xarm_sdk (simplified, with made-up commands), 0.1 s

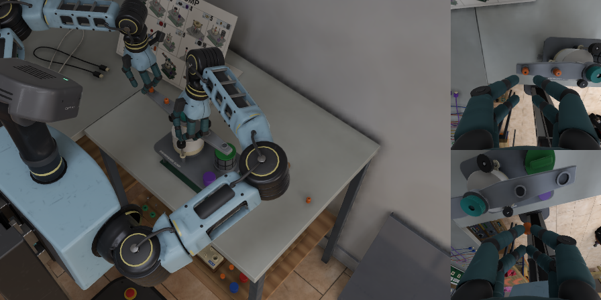R 396 -4 256, -28 7 -96, -26 -97 0, 7, tips 19 -9 132, 19 14 132, -19 7 130, -19 -6 130. L 441 207 257, 0 0 -100, 2 -100 0, 20, tips 19 19 131, 19 -18 131, -19 -18 131, -19 18 131. Base. Camera -98 -599 1230, 43 40 -81, 68 -73 0
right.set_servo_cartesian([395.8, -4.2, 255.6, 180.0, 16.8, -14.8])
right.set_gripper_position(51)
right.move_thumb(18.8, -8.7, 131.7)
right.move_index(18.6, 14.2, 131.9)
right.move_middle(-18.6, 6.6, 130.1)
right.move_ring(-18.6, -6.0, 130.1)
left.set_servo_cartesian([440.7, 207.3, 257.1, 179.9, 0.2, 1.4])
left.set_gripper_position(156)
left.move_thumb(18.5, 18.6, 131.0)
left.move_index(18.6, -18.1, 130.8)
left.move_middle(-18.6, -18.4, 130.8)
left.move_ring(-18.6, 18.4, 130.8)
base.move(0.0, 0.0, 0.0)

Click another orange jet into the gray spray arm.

right.set_servo_cartesian([411.3, -3.3, 259.7, 179.9, 25.5, -17.9])
right.set_gripper_position(0)
right.move_thumb(18.8, -2.5, 129.4)
right.move_index(18.6, 4.1, 128.0)
right.move_middle(-18.6, 2.0, 128.0)
right.move_ring(-18.6, -1.4, 128.0)
left.set_gripper_position(157)
left.move_thumb(18.5, 17.8, 131.2)
left.move_index(18.6, -18.0, 130.8)
left.move_middle(-18.6, -17.9, 130.8)
left.move_ring(-18.6, 17.9, 130.7)
base.move(0.3, 0.0, 0.0)
